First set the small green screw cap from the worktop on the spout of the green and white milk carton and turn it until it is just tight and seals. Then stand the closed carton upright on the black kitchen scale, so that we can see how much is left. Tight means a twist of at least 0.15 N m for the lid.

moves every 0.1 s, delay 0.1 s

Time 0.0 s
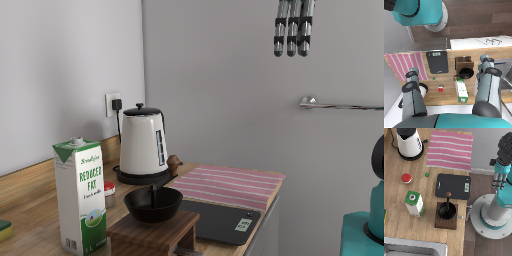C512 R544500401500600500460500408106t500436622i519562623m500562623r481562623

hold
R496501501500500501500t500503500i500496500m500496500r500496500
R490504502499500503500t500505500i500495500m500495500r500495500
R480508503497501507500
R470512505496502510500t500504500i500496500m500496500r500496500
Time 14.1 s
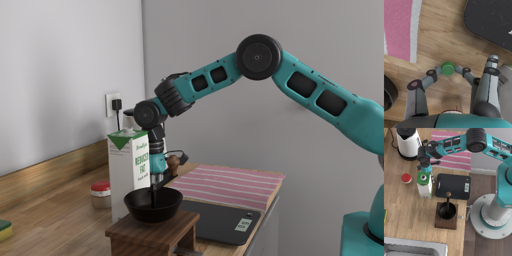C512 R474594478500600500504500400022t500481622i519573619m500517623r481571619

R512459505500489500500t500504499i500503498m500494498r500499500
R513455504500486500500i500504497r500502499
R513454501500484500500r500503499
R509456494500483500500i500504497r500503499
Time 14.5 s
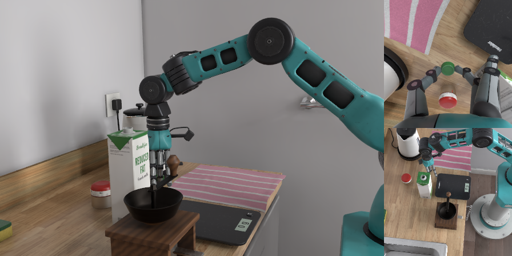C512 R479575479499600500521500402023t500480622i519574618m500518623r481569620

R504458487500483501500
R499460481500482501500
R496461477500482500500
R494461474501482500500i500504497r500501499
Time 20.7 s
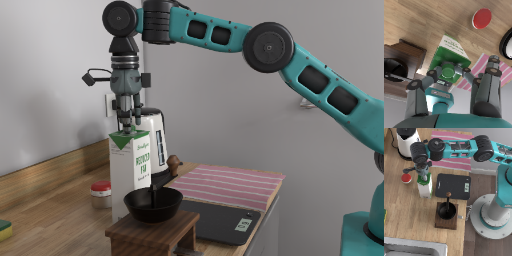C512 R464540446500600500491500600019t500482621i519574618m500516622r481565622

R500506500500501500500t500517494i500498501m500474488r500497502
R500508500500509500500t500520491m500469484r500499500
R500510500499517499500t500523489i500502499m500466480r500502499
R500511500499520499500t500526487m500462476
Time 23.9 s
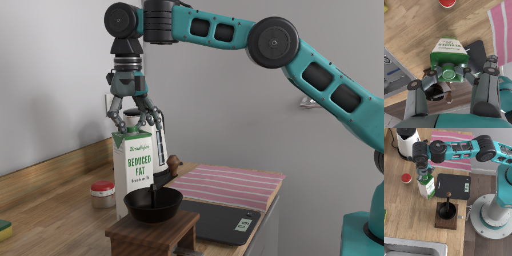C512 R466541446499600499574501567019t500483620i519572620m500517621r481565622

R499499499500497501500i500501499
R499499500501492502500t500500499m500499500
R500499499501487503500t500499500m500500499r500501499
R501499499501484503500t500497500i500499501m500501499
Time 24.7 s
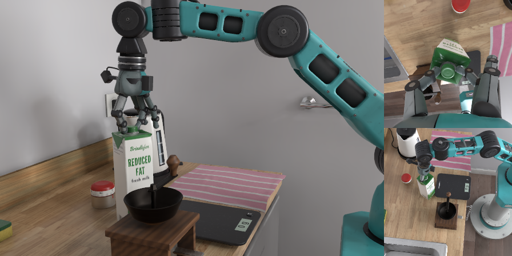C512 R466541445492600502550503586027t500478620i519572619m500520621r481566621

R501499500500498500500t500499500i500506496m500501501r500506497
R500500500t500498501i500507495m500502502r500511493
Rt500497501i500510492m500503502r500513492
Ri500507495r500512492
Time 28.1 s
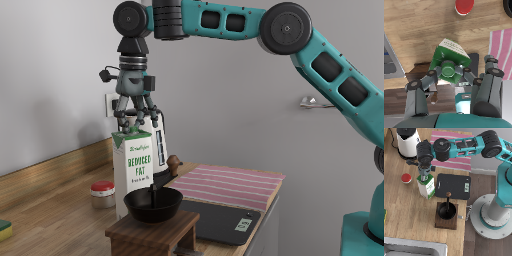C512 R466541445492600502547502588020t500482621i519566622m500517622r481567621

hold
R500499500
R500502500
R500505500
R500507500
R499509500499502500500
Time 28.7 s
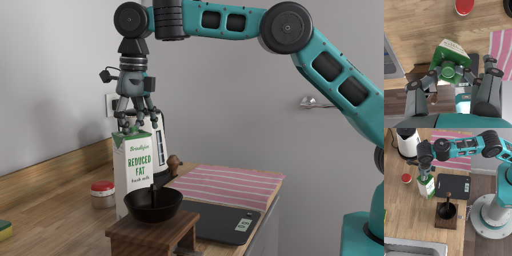C512 R466541445491600502547502588019t500482620i519566622m500517622r481567622

R499509500499507500500
R499510500499510500500
R499510500499512499500
R499511500498512499500
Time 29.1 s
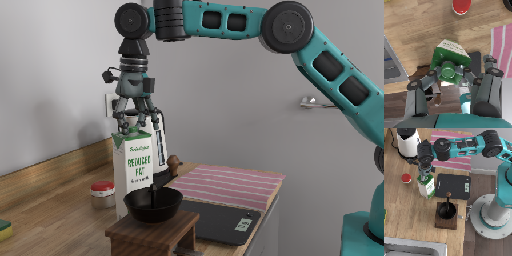C512 R466541445491600502555504583019t500482620i519566622m500517621r481566622

R500500500500500500500
hold
hold
hold
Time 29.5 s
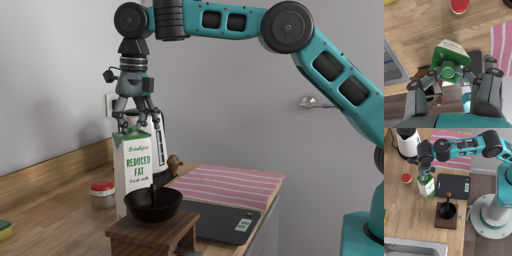C512 R466541445491600502557503582019t500482620i519566622m500517621r481566622

hold
Rt500528485i500499500m500459473r500499500
Rt500514494m500477490
R499500500t500499500i500501500m500499500r500501500
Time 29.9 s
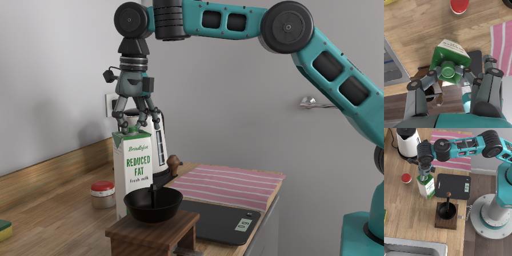C512 R466541445491600502557503582020t500482620i519566622m500517622r481566622

R499499500i500501500m500500501r500501500
R500497500m500501500
R500494500t500500499
R500491500t500499499m500500499
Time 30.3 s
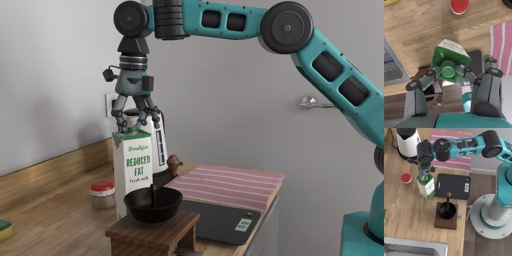C512 R466540445491600502557504582025t500480621i519567622m500520622r481567622

R500493500t500495500i500502499m500504500r500502499
Rt500490501i500510494m500510500r500510494
Ri500512493m500509501r500512493
Ri500511493r500511493
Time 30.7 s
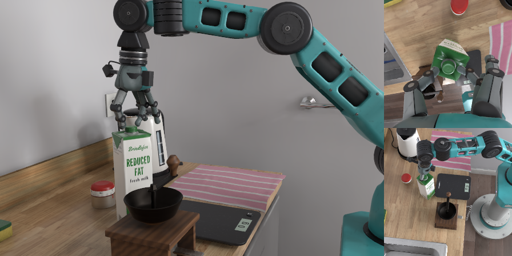C512 R466538445491600502557504582035t500475621i519571619m500525622r481572619

Ri500511492r500511492
Ri500508493
R500501500i500506495r500506495
hold
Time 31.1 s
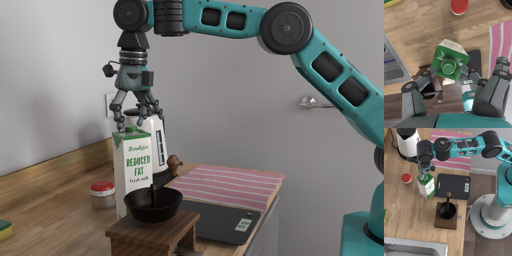C512 R466538445491600502557504582043t500470621i519583611m500529623r481584611

R500501500
Ri500501499r500501499
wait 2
Rt500498501i500499501m500502501r500499501
Rt500489503i500494505m500510502r500494505
Rt500478503i500486510m500520502r500486510
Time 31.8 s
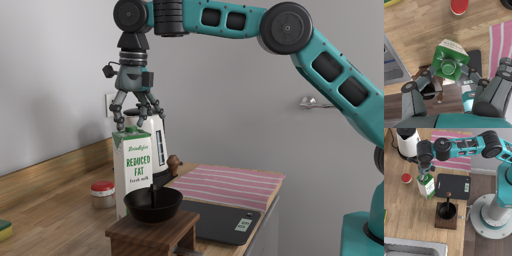C512 R466538445491600502557504582049t500467622i519585610m500531624r481585610

Rt500471501i500480513m500529500r500480513
Ri500482510m500522499r500482510
Rm500515497
Rt500492497m500507498
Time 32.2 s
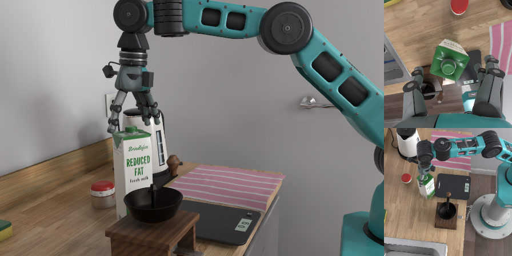C512 R466538445491600502557504582101t500442624i519566621m500558625r481566622

Rt500495498i500498501
hold
R500501500500501500500t500501499i500495500m500496500r500496500
R500501500500503500500t500506499i500492500m500492500r500492500
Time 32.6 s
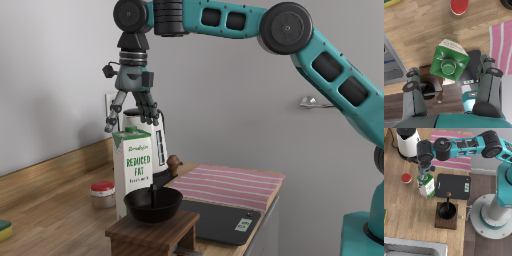C512 R466539445491600502558504582106t500437622i519562623m500562623r481562623

R500503500499507500500t500509499i500490500m500490500r500490500
R500505500499511499500t500510499i500490500m500490500r500490500
R500506501499514499500t500509500i500495500m500496500r500495500
R499507499498516500500t500507500i500495500m500496500r500495500
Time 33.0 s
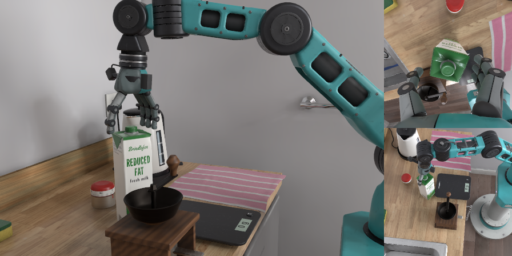C512 R466540445492600502569504572087t500448622i519550623m500550624r481550623

R500510500498517499500t500501501i500498500m500499500r500498500
R500513500498515497500t500509502i500492501m500492501r500492501
R500516500499511496500t500498499i500498500m500499500r500498500
R500517501499507496500t500501499m500499500
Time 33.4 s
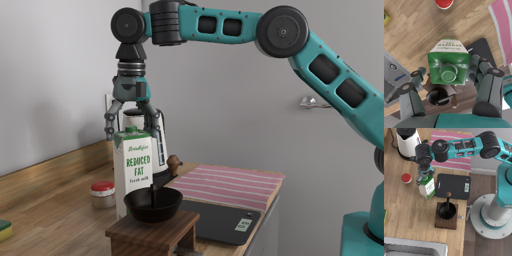C512 R466545445495600501582503557079t500452623i519546624m500546624r481546624

R500516499499504496500t500507500i500496500m500497500r500496500
R500512500t500521499i500489500m500490500r500489500
R500506500499500499500t500499500i500501500m500501500r500501500
Rt500494499i500505500
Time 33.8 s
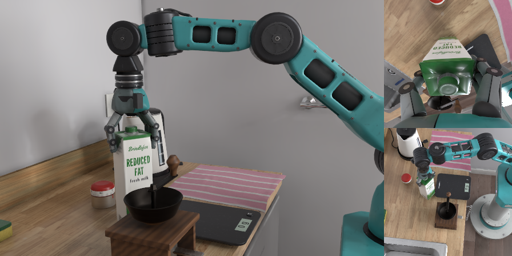C512 R466550445500600500585500553066t500460623i519541624m500541624r481540624

R500502501t500490498i500507499m500505499r500507499
Rt500495498
R500500500t500503500i500496500m500498500r500497500
Rt500508500i500492500m500494500r500492500
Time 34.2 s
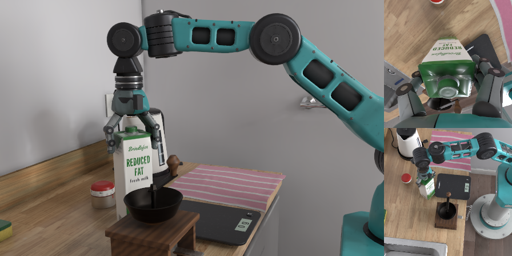C512 R466551445500600500585500553079t500452621i519547623m500546623r481547623

Rt500511500i500488500m500491500r500489500
Rt500511500i500489500m500489500r500489500
Ri500499500m500495500r500495500
Rt500501500i500497500m500498500r500497500
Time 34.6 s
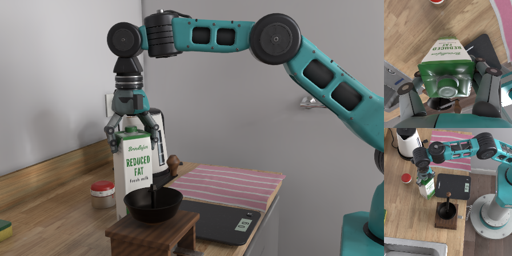C512 R466551445500600499585500553064t500459622i519538623m500538623r481538623

Rt500516499i500490500m500492500r500491500
Rt500530494i500482498m500484498r500483498
Rt500534492i500480498m500481498r500481498
Rt500536490i500477496m500478496r500477496
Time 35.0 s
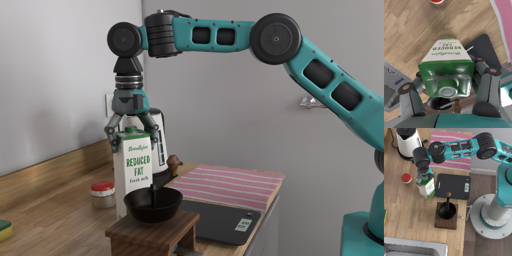C512 R466551445500600499585500553061t500461622i519537623m500537623r481537623

Ri500476496
Rr500477496
hold
R499498500
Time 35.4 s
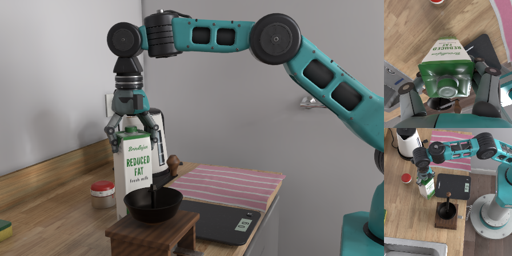C512 R466551445500600500585500553060t500462622i519537623m500537623r481536623

R499494500
R501488500
R504479500
R512477500
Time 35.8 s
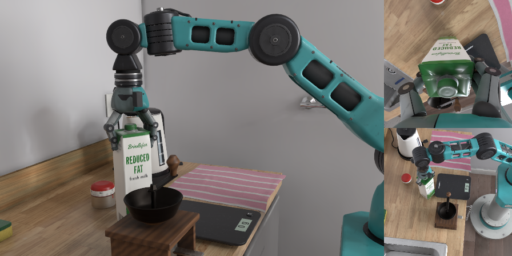C512 R466548445500600500585500553060t500462622i519537623m500537623r481536623

R522477500
R534482500
R543490500
R549495501
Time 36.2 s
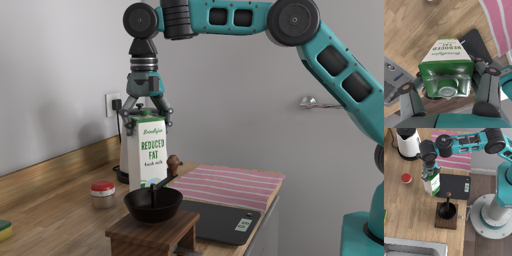C512 R479541445500600499585501553060t500462622i519537623m500537623r481536623

R550496501
R547498501
R540501500
R530504500
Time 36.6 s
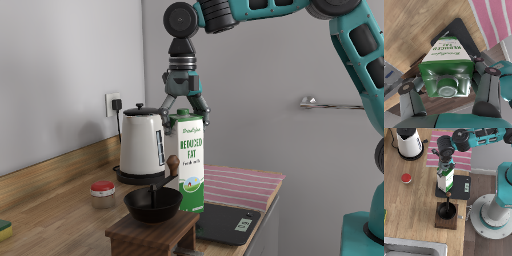C512 R497542446499600499585501553060t500462622i519537623m500537623r481536623

R518507500
R509509500
R503507500
R501504500
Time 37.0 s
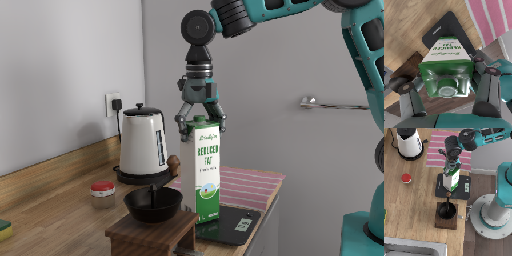C512 R504546446500600499585500553060t500462622i519537623m500537623r481536623

R500501500
R500501500
hold
hold
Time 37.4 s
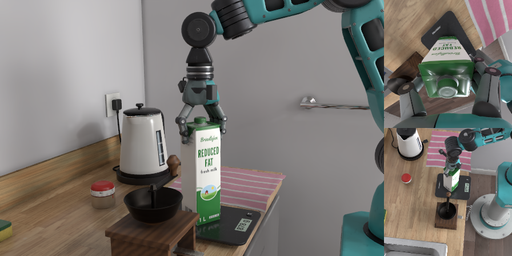C512 R504547446500600500585501553060t500462622i519537623m500537623r481536623

R499504500t500530494i500485500m500482498r500485500
Rt500516501i500499502m500492502r500499502
Rt500497505i500526499m500509504r500522501
Rt500482503i500540490m500517502r500544488
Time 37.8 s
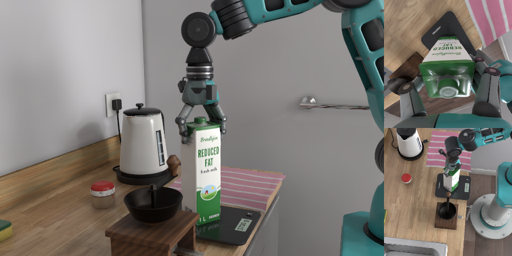C512 R504547446500600500585501553062t500462622i519540624m500539624r481539624

Rt500476499i500541485m500519499r500538488
Rt500478497i500522490m500517497
Rt500487497i500511493r500513491
Rt500493498i500506496
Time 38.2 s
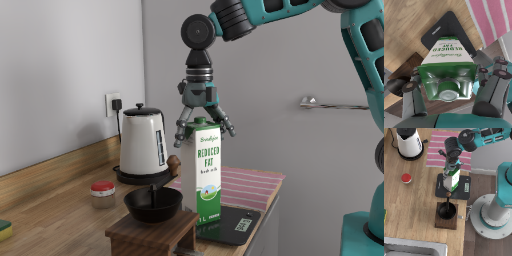C512 R504548446500600500585500553104t500441624i519580613m500560624r481579614

Rt500496498i500506496r500506495
R500497500t500498499
R500491500
R500482500
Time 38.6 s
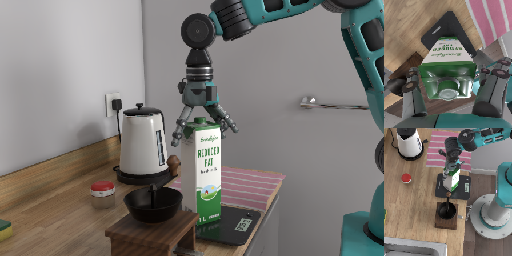C512 R504546446500600499585500553106t500436622i519585610m500562624r481586608

R500471500
R502464500
R505462499
R511464498
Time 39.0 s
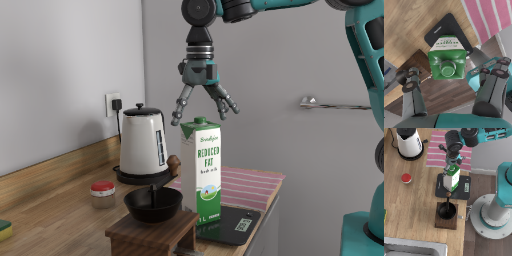C512 R505534446500600500585501553106t500436622i519585610m500563624r481586608

R517467498
R518475498
R514484498
R509491499
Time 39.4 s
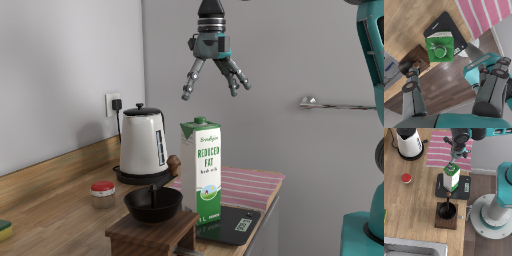C512 R512521445500600500585501553106t500436622i519585610m500563624r481586608

hold
hold
hold
hold
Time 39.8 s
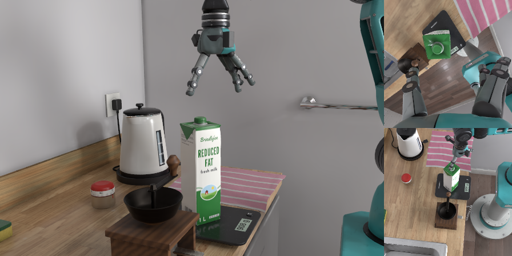C512 R513520445500600500585500553106t500436622i519585610m500563624r481586608

hold
hold
hold
hold
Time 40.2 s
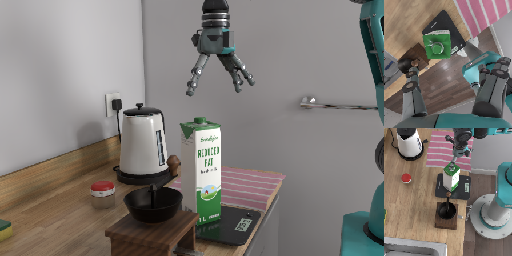C512 R513520445500600500585500553106t500436622i519585610m500563624r481586608

hold
hold
hold
hold
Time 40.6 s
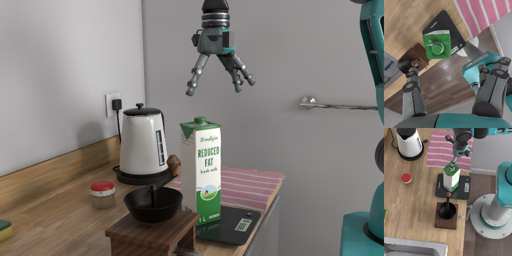C512 R513520445500600500585500553106t500436622i519585610m500563624r481586608

done
